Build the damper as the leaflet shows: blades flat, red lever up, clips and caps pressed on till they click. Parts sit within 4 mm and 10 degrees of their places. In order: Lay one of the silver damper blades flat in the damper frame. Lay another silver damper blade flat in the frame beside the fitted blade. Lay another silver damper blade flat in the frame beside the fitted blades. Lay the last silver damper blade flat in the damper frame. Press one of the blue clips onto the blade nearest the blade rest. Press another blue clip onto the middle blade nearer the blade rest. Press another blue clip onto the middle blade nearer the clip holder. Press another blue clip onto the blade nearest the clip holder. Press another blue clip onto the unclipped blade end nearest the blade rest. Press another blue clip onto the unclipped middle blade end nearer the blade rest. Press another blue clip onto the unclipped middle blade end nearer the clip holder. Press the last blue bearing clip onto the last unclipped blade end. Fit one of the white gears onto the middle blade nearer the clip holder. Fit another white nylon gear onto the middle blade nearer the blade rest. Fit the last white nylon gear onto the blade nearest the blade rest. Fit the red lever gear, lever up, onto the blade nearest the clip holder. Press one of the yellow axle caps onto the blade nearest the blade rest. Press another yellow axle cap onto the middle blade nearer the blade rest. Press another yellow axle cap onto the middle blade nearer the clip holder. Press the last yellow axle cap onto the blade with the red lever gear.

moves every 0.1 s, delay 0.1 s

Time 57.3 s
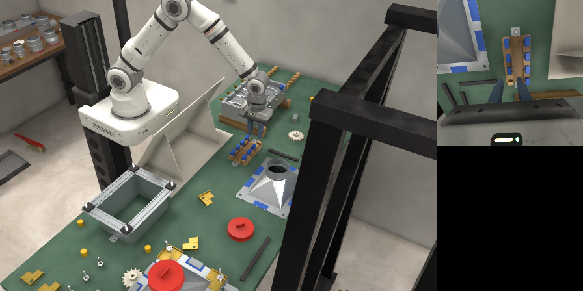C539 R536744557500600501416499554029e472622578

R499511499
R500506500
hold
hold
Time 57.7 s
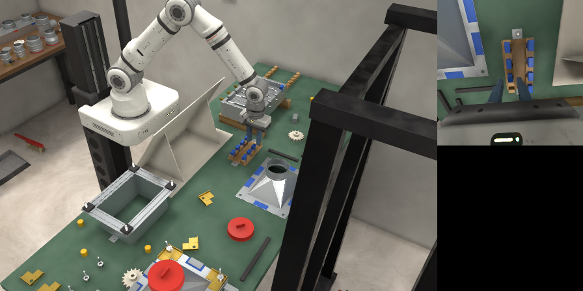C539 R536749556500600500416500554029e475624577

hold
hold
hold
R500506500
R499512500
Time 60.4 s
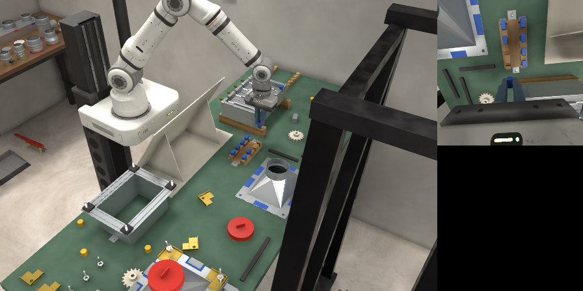C539 R543734570500600499416501555011e471619586

R522476544500501500500
R522479545
R521481546
R520485548
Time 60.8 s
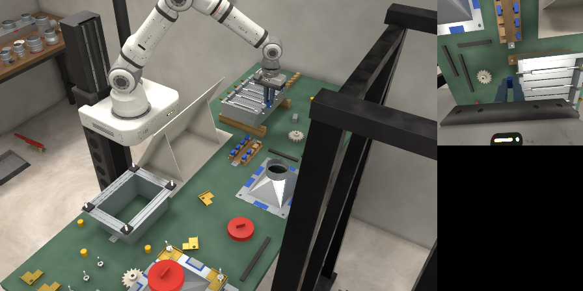C539 R553723592501600499417501556011e472619597

R518491550501499500500
R515501546
R512510539501498501500
R507515524
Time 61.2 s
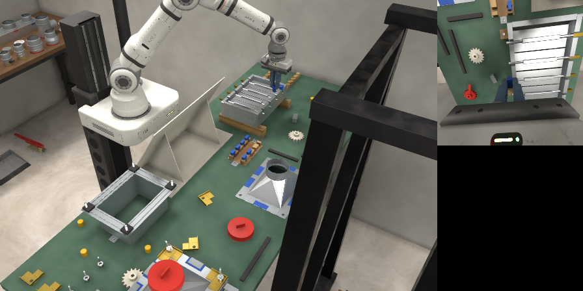C539 R560720610500600499416501555011e476622604

R503516511
R500513503
R500508500
R500504500
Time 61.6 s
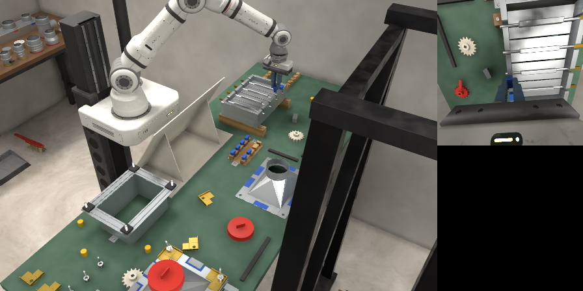C539 R562726617499600500416500554011e480625607

hold
hold
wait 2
R500504500
R500508501
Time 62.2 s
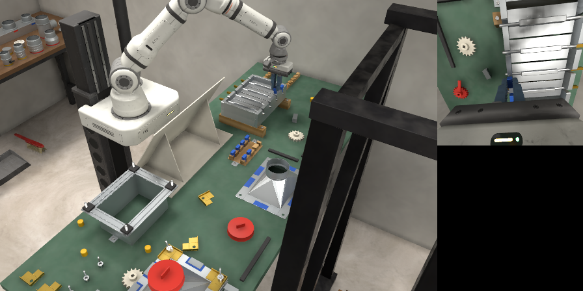C539 R562727617499600500416500554011e480626607

R500512501
R500513500
R500514500
R500514500
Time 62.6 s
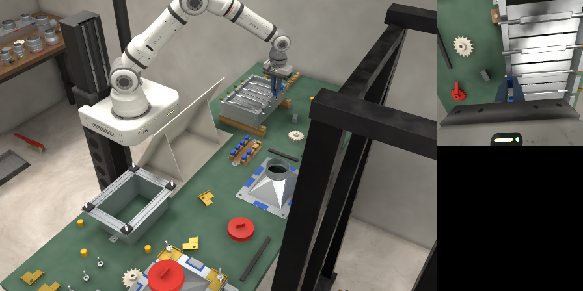C539 R562733617499600500416500554011e482628607

R500515500
R499519500
R499520500
hold
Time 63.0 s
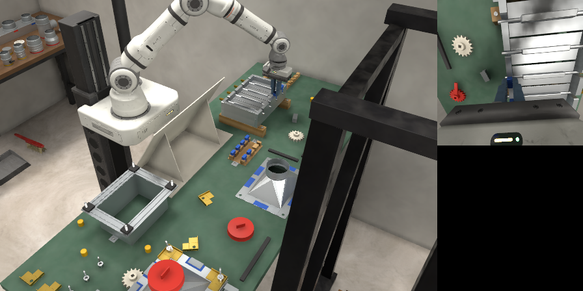C539 R562733617501600500416501554011e482628608

hold
R499514500
R499508500
R499503500
R499499500
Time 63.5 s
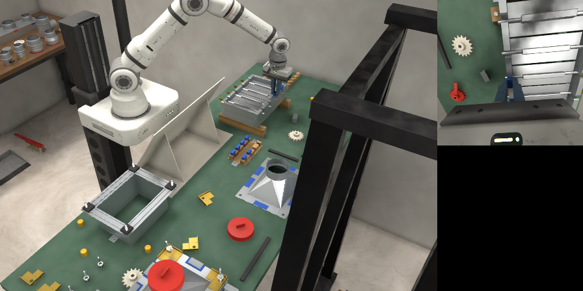C539 R562733617500600500416500554011e482628607

R499497500
hold
hold
R499497500500500500515
hold
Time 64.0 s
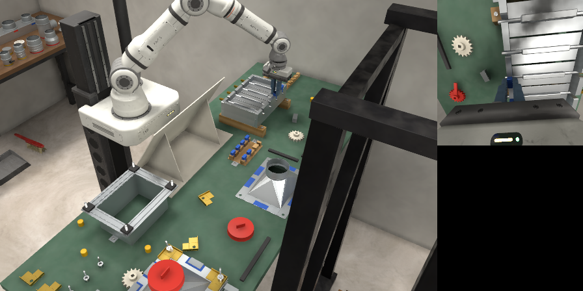C539 R562733617500600500416500554011e482628607

hold
R500500500
hold
hold
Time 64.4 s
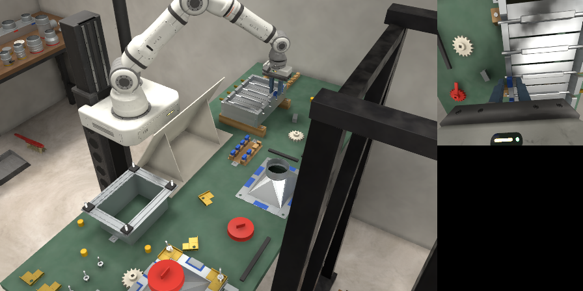C539 R562733617500600500416500554026e482627607

R500496500
R500489500
R499482497500500500503
R496478492
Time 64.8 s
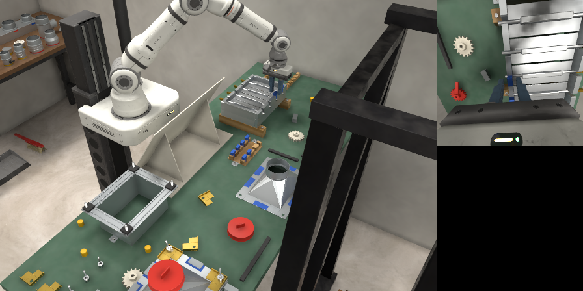C539 R562731617500600500416500554026e481627607

R491481481
R484489467
R479497457
R478503454
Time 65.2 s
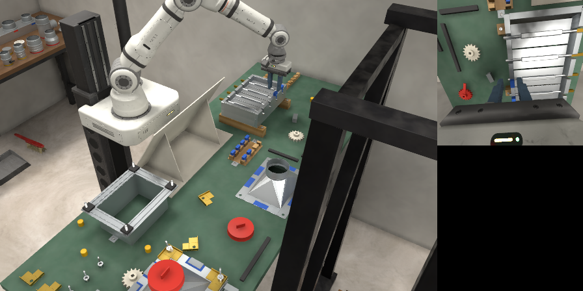C539 R557723606500600500416500554029e474620601

R478507453
R478509453
R478511453
R478513454499500500500
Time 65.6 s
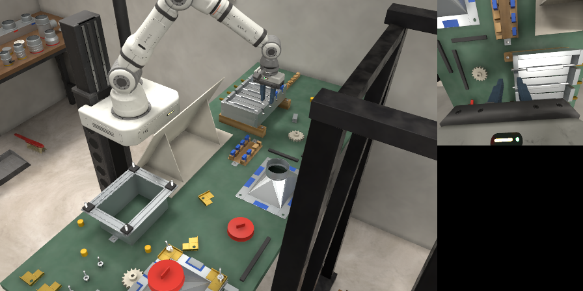C539 R548726586500600500416500554029e470617592

R478515454
R478516455
R478519455
R479521456
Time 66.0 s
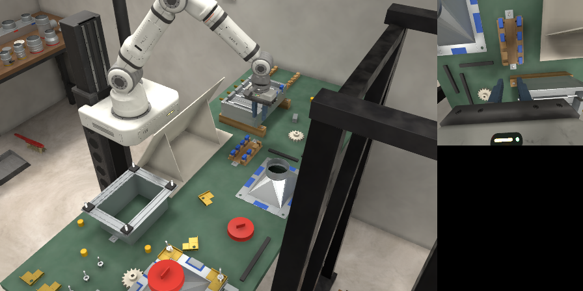C539 R540732568500600500416500554029e468617586

R481523461
R484525468
R489524478
R495520488
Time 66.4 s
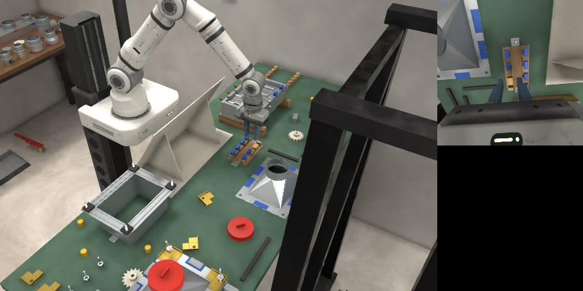C539 R532743550500600500416500554029e470621575

R498514496
R499509499
R500506500
hold
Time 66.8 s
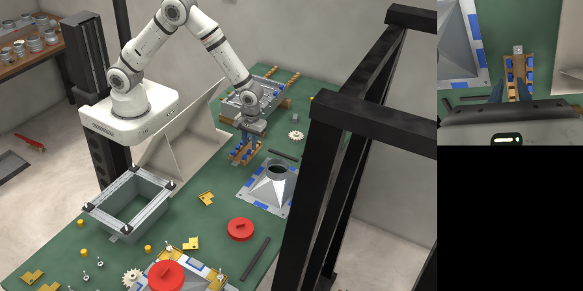C539 R531749548500600500416500554029e472623573

hold
hold
hold
hold
R499506500
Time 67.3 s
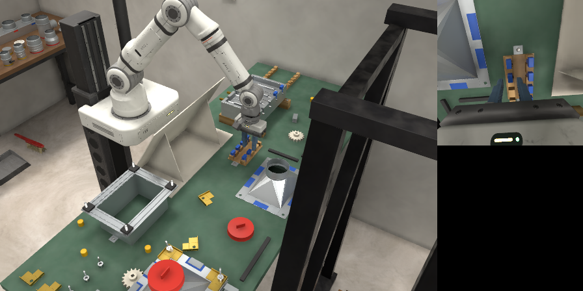C539 R531749548500600500416500554029e472623573

R499512500
R500514500
R500513501
R500508501
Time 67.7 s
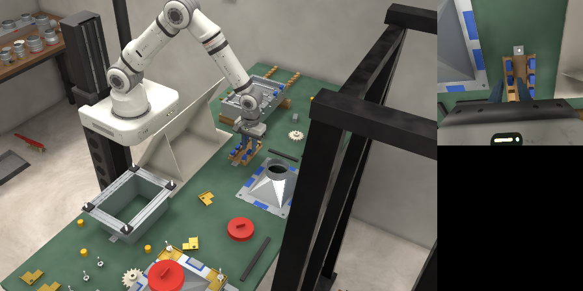C539 R531754548500600500416500554029e475626572

R500502500
hold
R500499500501500500471
R500500500
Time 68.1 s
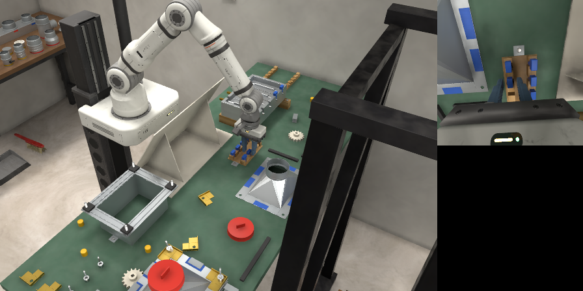C539 R531755548500600500416500554029e475626572

hold
hold
hold
hold
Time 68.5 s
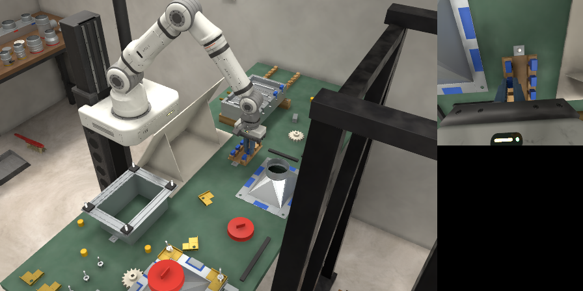C539 R531755548500600501416500554011e475626572

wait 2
R500492500
R500484501
R501479504
R503478508
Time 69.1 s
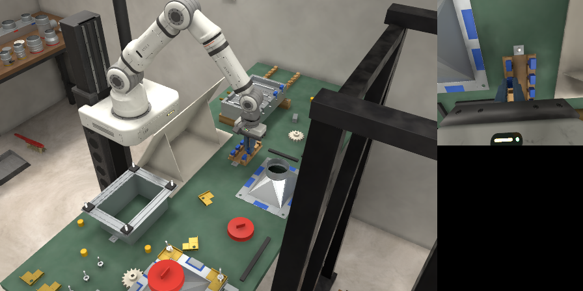C539 R531752548500600501416500554011e473625573

R509474518
R513470529499500500500
R516468536
R517468539500501501500
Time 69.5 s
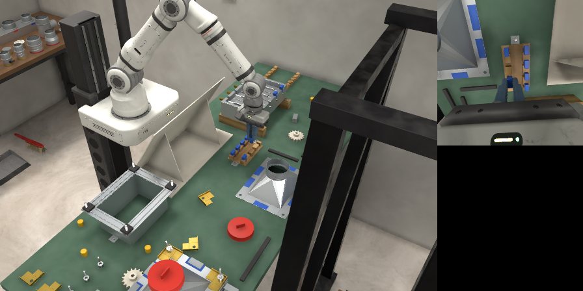C539 R535740558500600499416500554011e469618581

R519469540
R519470542
R519473544
R519477545
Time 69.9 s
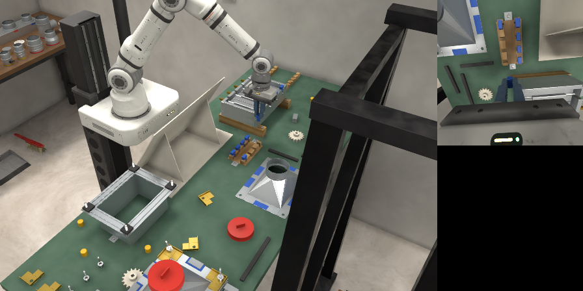C539 R542728573499600499416500554011e467616588

R520483547
R520489548
R518498543
R514507536501499500500
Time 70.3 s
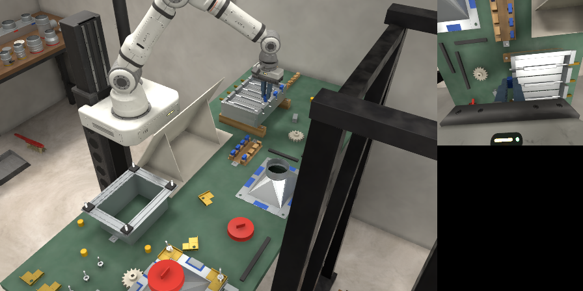C539 R550720593499600499416500554011e469616597

R509514522
R504516509501500499500
R500513502
R499508500
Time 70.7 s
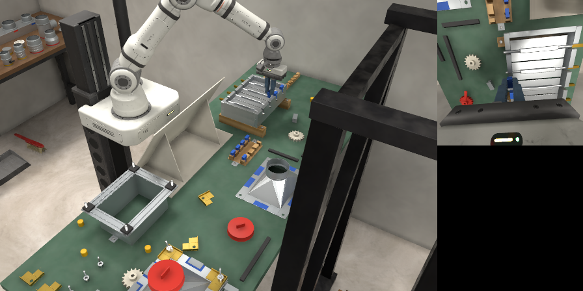C539 R554725604499600500416499554011e473620601

R500504500
hold
hold
hold
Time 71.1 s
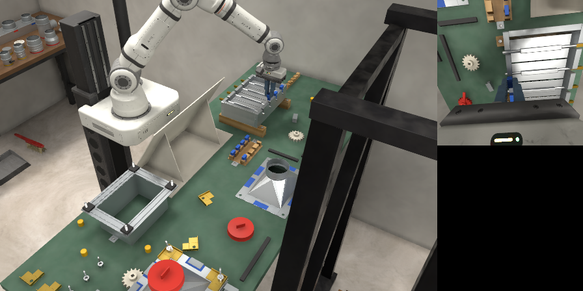C539 R554727604500600500416500554011e474620601

hold
R500504500
R500508500
R500511500
R500512500
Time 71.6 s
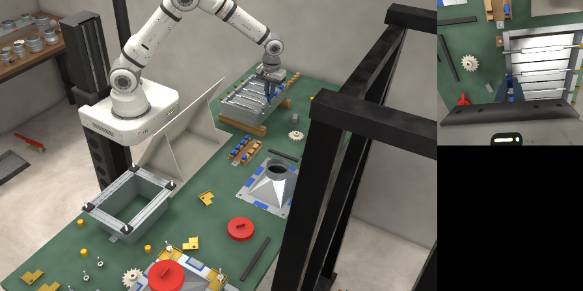C539 R554729604500600500416500554011e475621601

R500514500
R500515500
R499514500
R500517500
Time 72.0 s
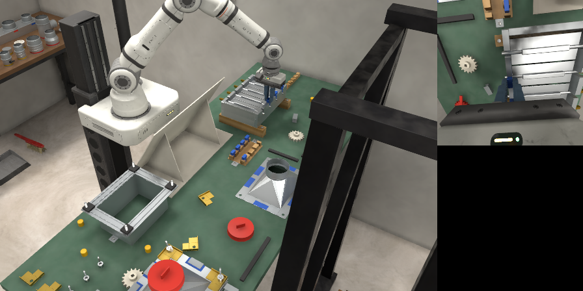C539 R554733604501600500416500554011e477623601

R500519500
hold
hold
R500513500
R500508500
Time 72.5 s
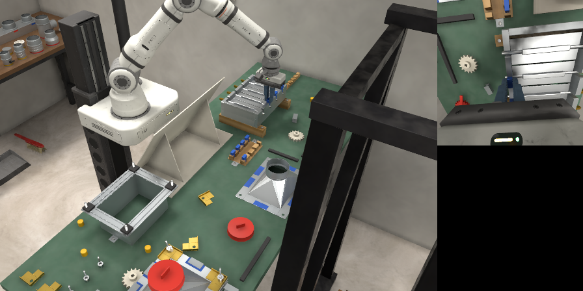C539 R554733604501600500416500554011e477623601

R500502500
R500498500
R500497500
hold
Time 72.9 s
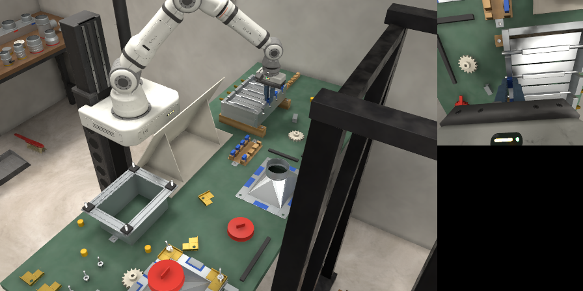C539 R554733604500600500416500554011e477623601

hold
R500497500500500501515
hold
hold
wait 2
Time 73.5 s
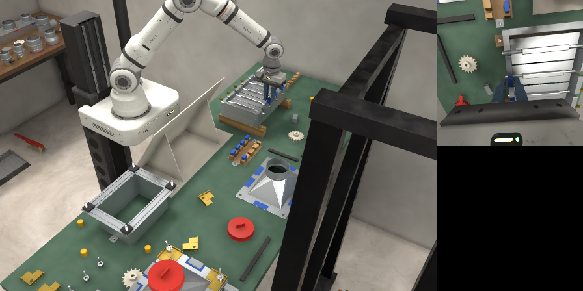C539 R554732604499600500416499554026e477622601

hold
R499496500
R500488500
R498480496
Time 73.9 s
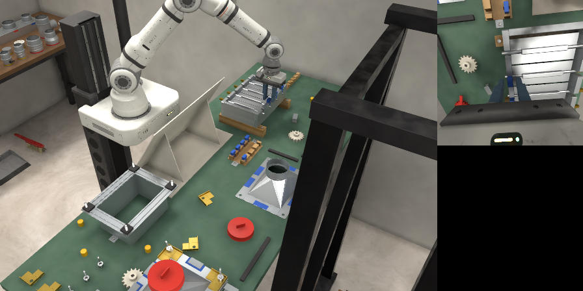C539 R554731604499600500416499554026e476622601

R495477489500500500503
R489481477
R483490464
R479499454
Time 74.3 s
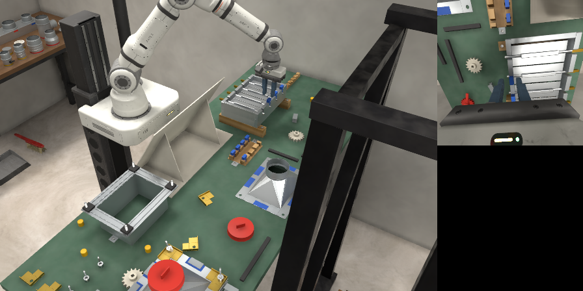C539 R551723597499600500416499554029e470617597

R477506450499500500500
R476510450
R477512451
R478515451
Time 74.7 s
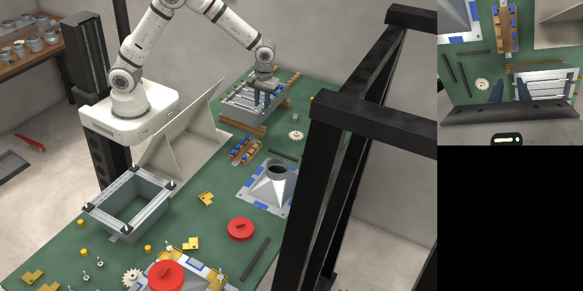C539 R542725578499600500416499554029e466615591

R478517452
R478520453
R478521454
R480524458
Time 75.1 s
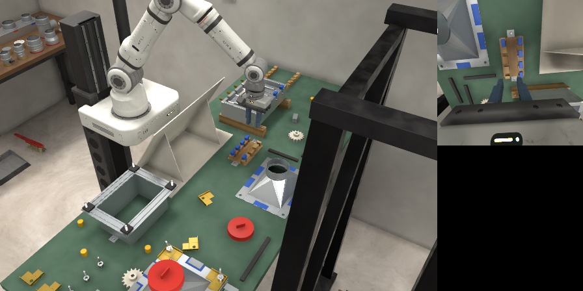C539 R532734555499600500416499554029e465616578

R483528464500500499500
R488527474
R493523487
R498516496
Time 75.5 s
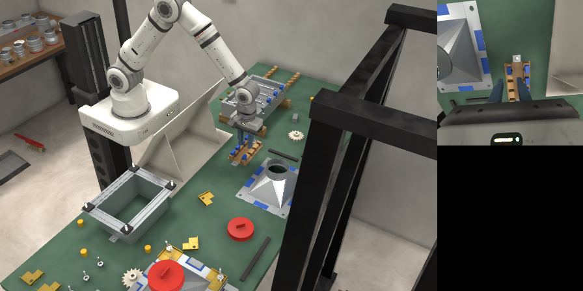C539 R526744542500600501416500554029e467620571

R500511499
R500506499
R500502500
hold
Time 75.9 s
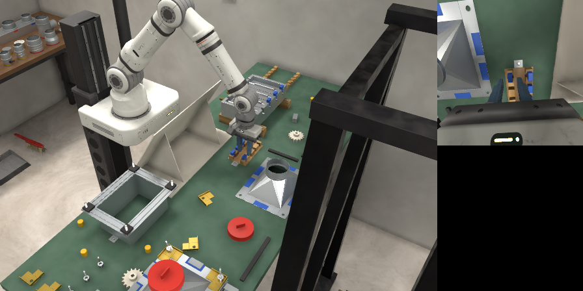C539 R526749540500600500416500554029e469622569

hold
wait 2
R500506500
R500513500
R500516501
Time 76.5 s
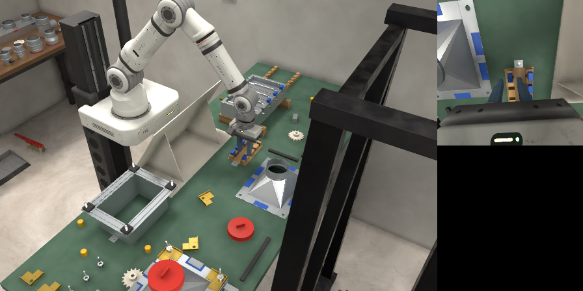C539 R526751541500600500416500554029e471624569

R500513501
R500507501
R500502500
hold
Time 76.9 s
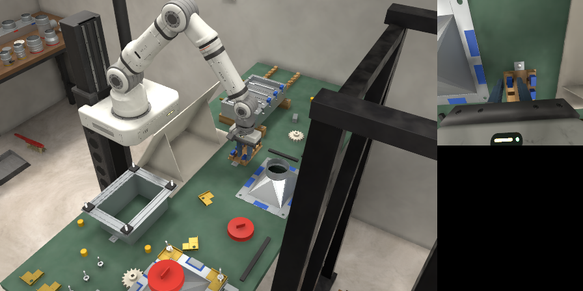C539 R526755541500600500416500554029e473626568

R499500500500500501471
hold
hold
hold
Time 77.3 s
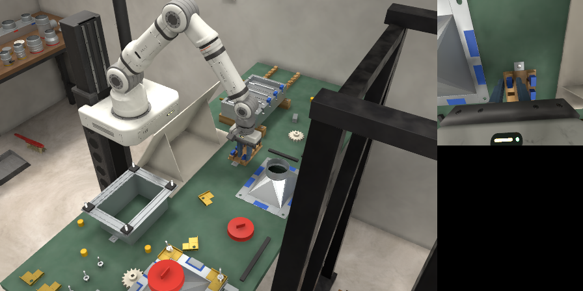C539 R526756541499600500416499554016e473626568

hold
hold
hold
hold
R500491500
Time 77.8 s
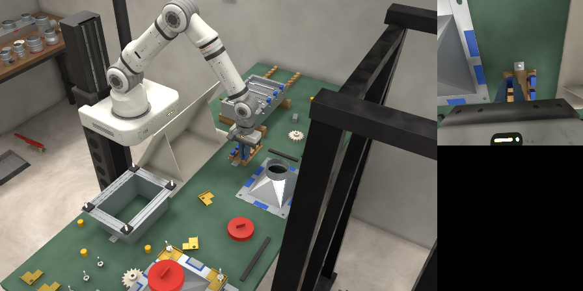C539 R526756541499600500416499554011e473626568

R501482501
R502475505
R504473511
R509468522
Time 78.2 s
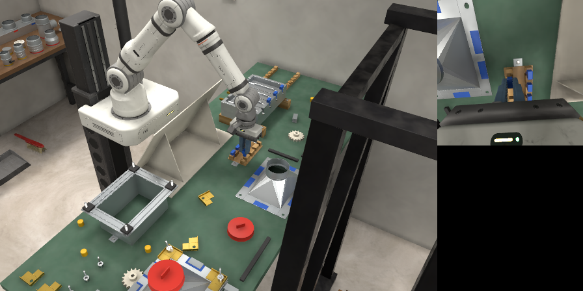C539 R527748542500600500416500554011e470623570

R513464533
R515463540
R516466542500501500500
R518470544
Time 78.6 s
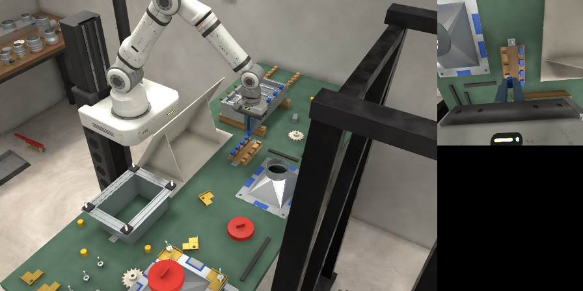C539 R532733557500600500416500554011e465616579

R520474547
R521479549501499500500
R520484549
R519492545
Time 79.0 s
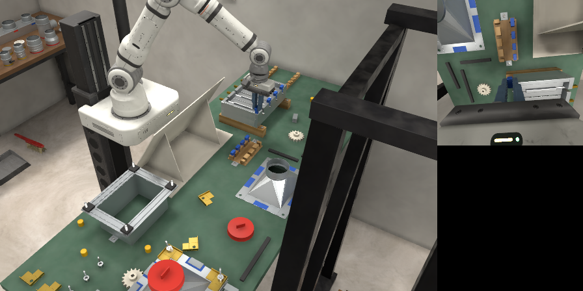C539 R540722577499600500416500554011e463613589

R516501538
R511510524
R505515511
R501514503
